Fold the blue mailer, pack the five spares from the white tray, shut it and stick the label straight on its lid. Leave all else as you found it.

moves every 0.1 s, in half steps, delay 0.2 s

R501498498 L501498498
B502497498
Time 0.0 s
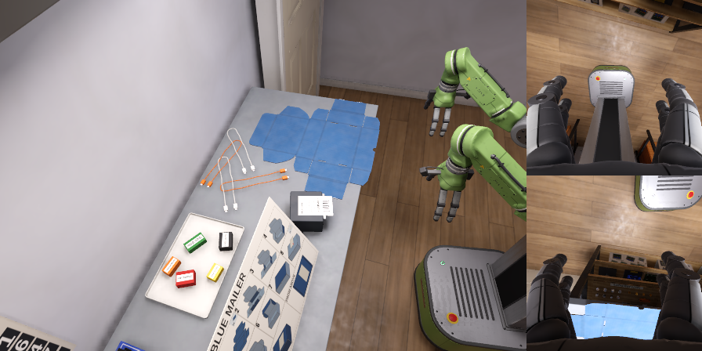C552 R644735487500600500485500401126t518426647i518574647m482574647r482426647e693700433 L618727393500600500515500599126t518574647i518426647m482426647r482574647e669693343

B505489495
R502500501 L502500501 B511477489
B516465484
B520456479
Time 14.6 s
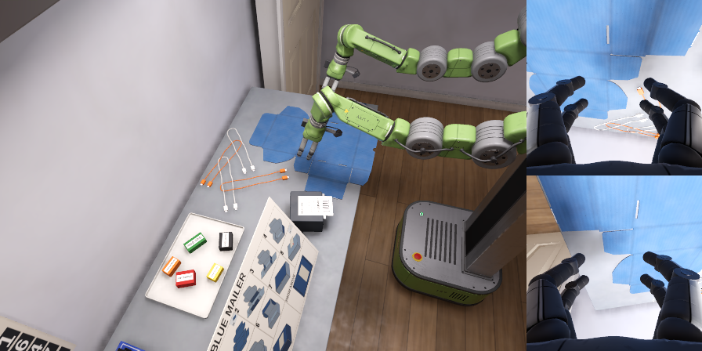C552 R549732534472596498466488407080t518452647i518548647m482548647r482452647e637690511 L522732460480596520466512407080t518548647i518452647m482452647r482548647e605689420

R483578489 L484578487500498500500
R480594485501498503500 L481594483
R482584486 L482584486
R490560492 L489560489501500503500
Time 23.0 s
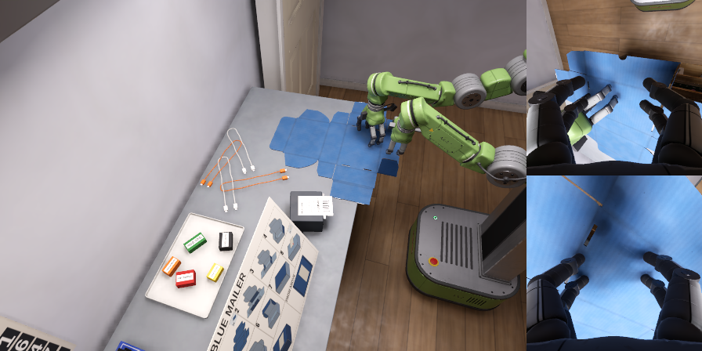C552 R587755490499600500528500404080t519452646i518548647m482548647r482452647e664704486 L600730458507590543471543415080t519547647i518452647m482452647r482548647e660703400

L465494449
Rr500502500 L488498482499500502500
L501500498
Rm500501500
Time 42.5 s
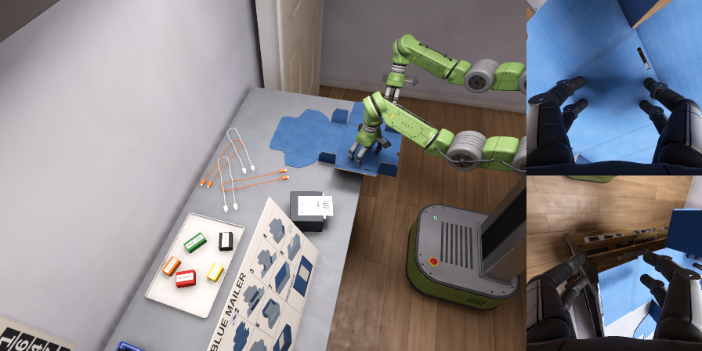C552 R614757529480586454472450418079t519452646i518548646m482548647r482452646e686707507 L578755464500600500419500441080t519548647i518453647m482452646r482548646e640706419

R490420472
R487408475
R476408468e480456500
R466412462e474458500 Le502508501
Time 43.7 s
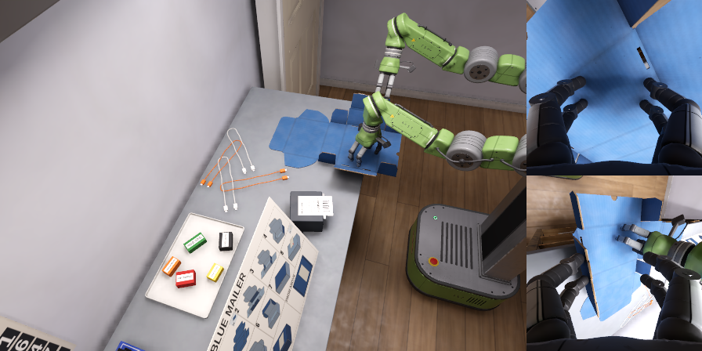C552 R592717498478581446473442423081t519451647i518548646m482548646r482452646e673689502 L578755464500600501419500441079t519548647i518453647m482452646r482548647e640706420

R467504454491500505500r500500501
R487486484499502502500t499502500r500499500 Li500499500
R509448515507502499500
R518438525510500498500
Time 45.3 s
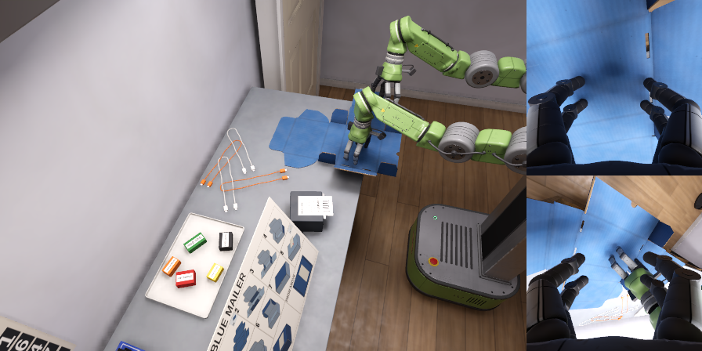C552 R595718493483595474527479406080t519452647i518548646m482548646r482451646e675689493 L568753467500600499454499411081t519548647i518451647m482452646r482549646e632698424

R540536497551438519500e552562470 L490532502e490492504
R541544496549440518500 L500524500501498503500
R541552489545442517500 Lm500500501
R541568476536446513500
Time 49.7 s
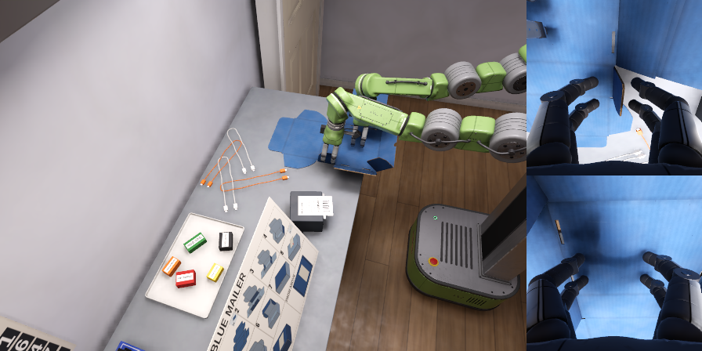C552 R576756488499600500471500404080t519452647i518548646m482547647r482451646e654691486 L543744459493600501471499404044t519530647i518470646m482470647r482530647e616684423

hold
Rm500501500
Ri500501501r500502501
hold
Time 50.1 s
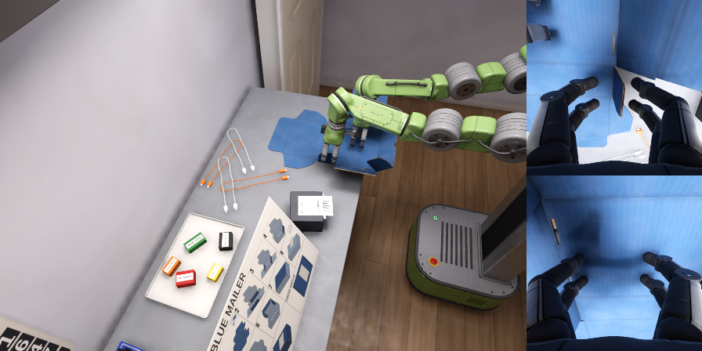C552 R576756488499600500471500404080t519452647i518548646m482547646r482451646e654692486 L543744459493600501471499404044t519530647i518470646m482470647r482530647e616684423

Lt500501500i500499500m500508501r500492501
Ri500501501m500501500 Lm500515496r500485496
Rr500502501 Lm500515496r500485496
Rt499501499r500503501 Lm500515495r500485495
Rm500502500 Lm500513495r500487495
Rm500501500 Lm500512496r500488496
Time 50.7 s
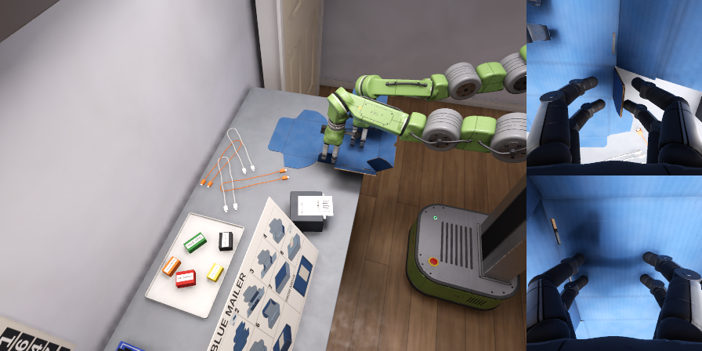C552 R576756488499600500471500404080t519452647i518548646m482548646r482451646e654692486 L543744459493600501471499404046t519531647i518469646m482483644r482517644e616684423

Ri500502501 Lm500511496r500488496
Rt501499500m500499500 Lm500511496r500489496
Lm500511495r500489495
Rr500504501
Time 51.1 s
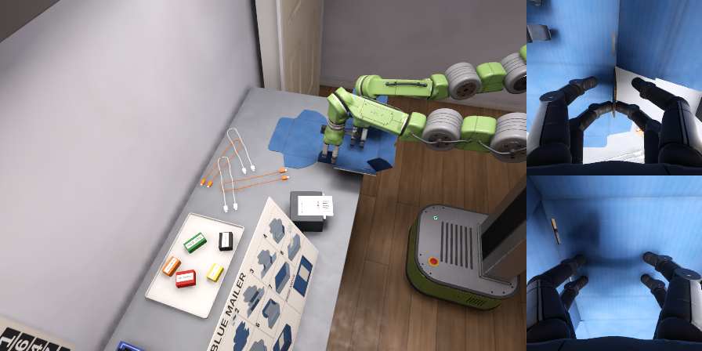C552 R576756488499600500471500404080t519452646i518548646m482548646r482451646e654692486 L543744459493600501471499404046t519531647i518469646m482493641r482507641e616684423

Lr500489495
Rt500500501r500504502
Ri500502502
hold
hold
Ri500502501 L500502500
hold
Rr500504500
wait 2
Ri500502500 L512494496
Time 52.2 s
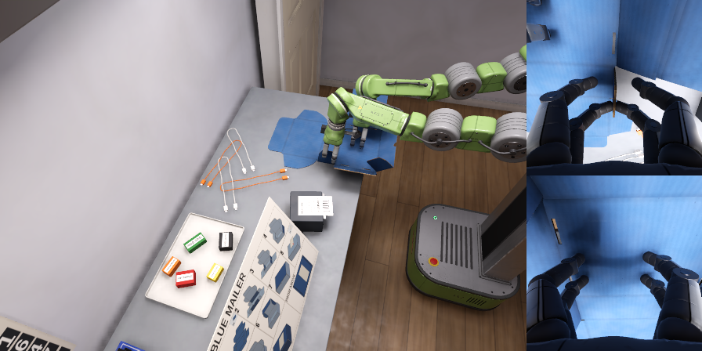C552 R576755488498600500471500404080t519452647i518548647m482548646r482452647e654692486 L543744459493600501471499404046t519531647i518469646m482493641r482507641e616684423

L525488491
Ri500502500 L532486490
L535488489
L537492489
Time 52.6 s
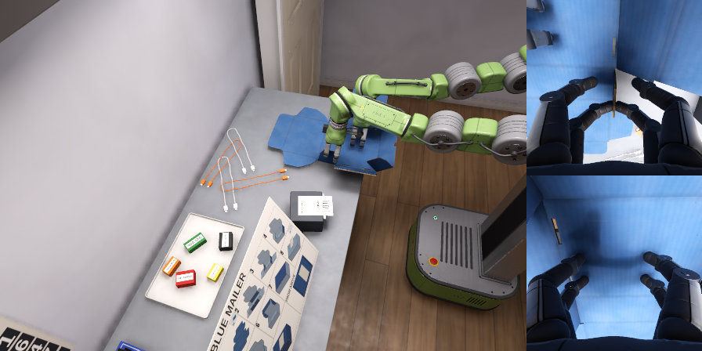C552 R576756489499600500471500404080t519452647i518548647m482548646r482452646e654692486 L546743458492600502471499404046t519531647i518469646m482493641r482507641e620688422

L536494491
L535496493
Ri500500501r500501501 L536502491
Ri500499501 L536506491
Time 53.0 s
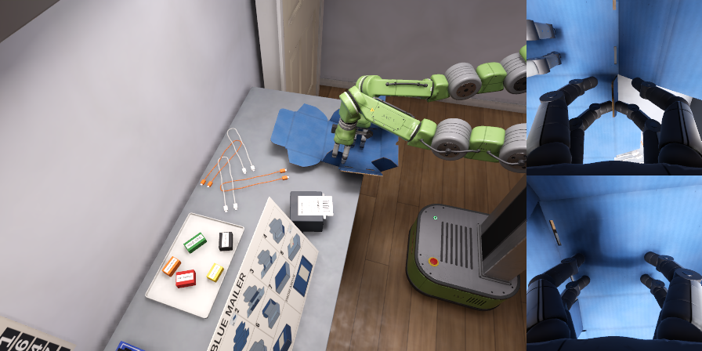C552 R576756488499600500471500404082t519452647i518550646m482548646r482454646e654692486 L553741456492600502471499404046t519531647i518469646m482493641r482508642e626693419

Rr500500501 L537512489
Rr500499501 L535518489
Ri500498501 L534522491
Rr500498501 L532528490
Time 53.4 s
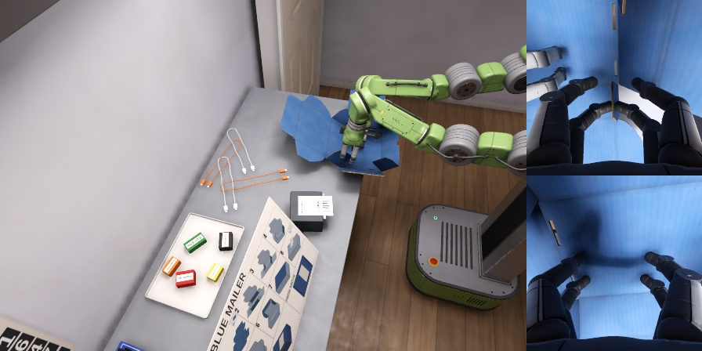C552 R576756488499600500471500404082t519452647i518550646m482548646r482455646e654692486 L560742454491600502471499404046t519531647i518469646m482493641r482507641e632698417

Ri500497501 L530532491
Rr500497501 L526536496
R506512502i500497501 L520536498
R511474500501500503500t499500499i500497501r500496501 L511528500
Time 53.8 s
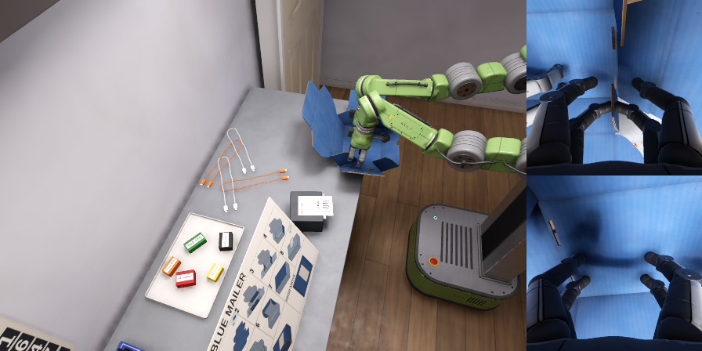C552 R576756488498600500471500404082t519452647i518550646m482548646r482454646e654692486 L567745452491600502471499404046t519531647i518469646m482493641r482507640e638702415

R520432498503500508500i500496501 L504518500
R529408488504500512500i500499500r500499500
R546420478504500512500i500501499
R570450467504500510500t501500500r500501499
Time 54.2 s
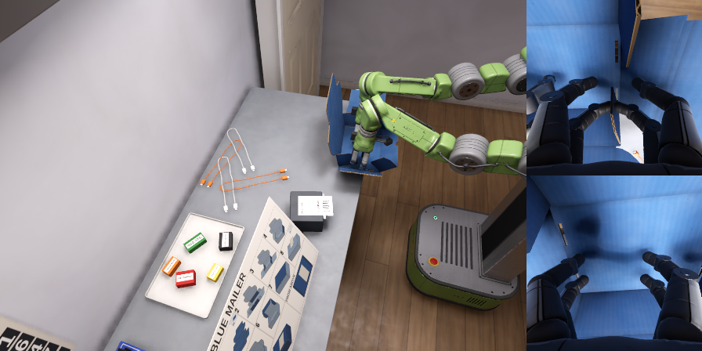C552 R579747488494600502470500404079t518452646i518547647m482548646r482451647e661691485 L568748452492600502471499404046t519531647i518469646m482492641r482506640e639703414

R590478457503500508500
R599494450502498505500
R602498449502498505500t500500501
R602498449502500505500
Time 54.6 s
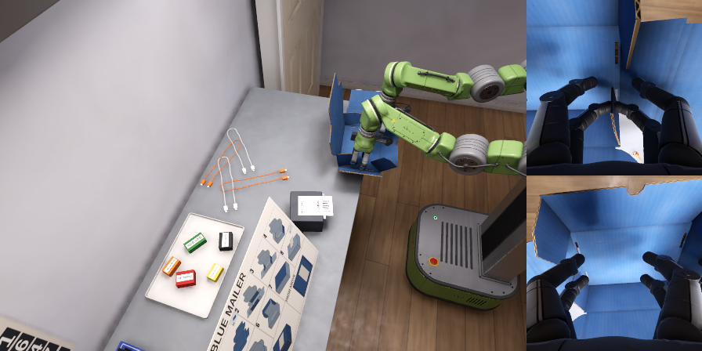C552 R594738480486599504470500405080t519452646i518548646m482548646r482452647e680696481 L569748452492600502471499404046t519531647i518469646m482492641r482506641e639703414

R597502450501500507500
R578522455502500505500
R554548460503500503500
R529572467501498503500
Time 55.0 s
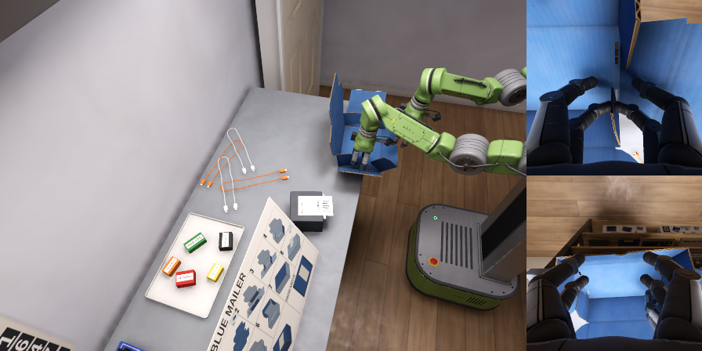C552 R614739470479598506470499405080t518452647i518548646m482548646r482452646e701700481 L569748452492600502471499404046t519531647i518469646m482492641r482506641e639703414

R511580474500498504500
R486550487501500509500
R464510502502500512500
R455486509502500510500
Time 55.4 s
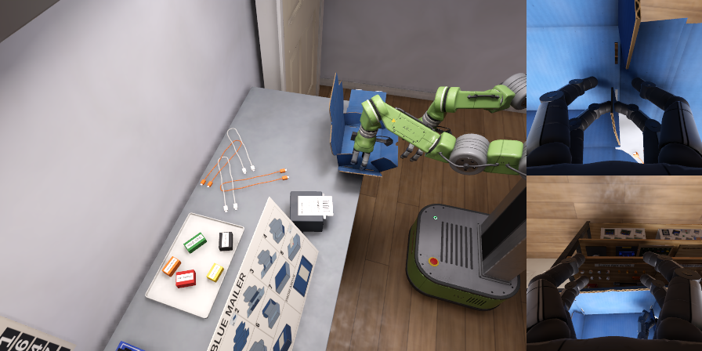C552 R618753464476597507471500404080t518452647i518548646m482548646r482452646e706706481 L569748452492600502471499404046t519531647i518469646m482492641r482506641e639703414

R456478512503500508500
R456476512502500505500
R458478513
R458480513
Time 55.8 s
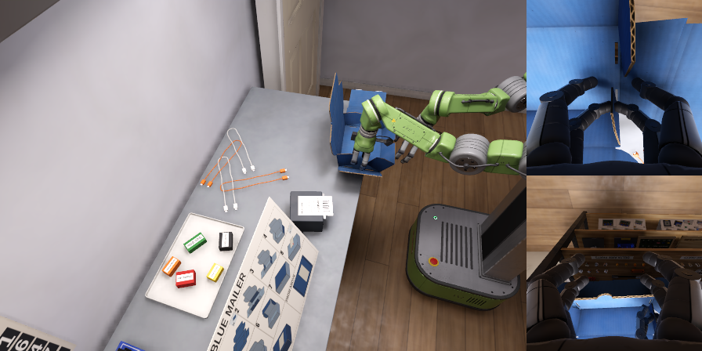C552 R609750466470595509471500404080t518452647i518548646m482548646r482452646e700705480 L569748452492600502471499404046t519531647i518469646m482492641r482507641e639703414

R460484512499500497500
R475490507m500502500
hold
R501496498500502500500m500506500
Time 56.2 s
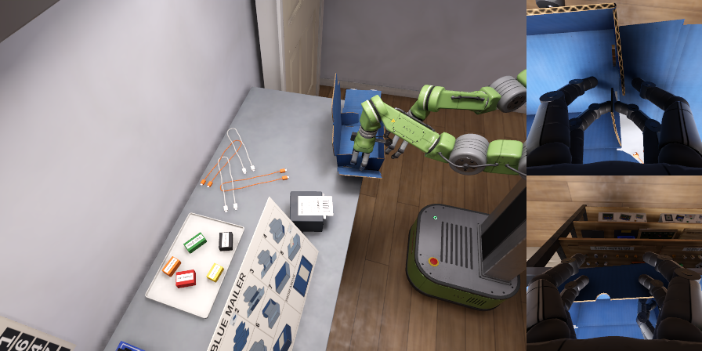C552 R600747468471595508472500404080t518452647i518548646m482544646r482452646e692703479 L568749452492600501471499404046t519531647i518469646m482493641r482507641e639703414

hold
R501498498m500507500
Rm500508500 Lt500490500i500510500
Lt500485501i500511500
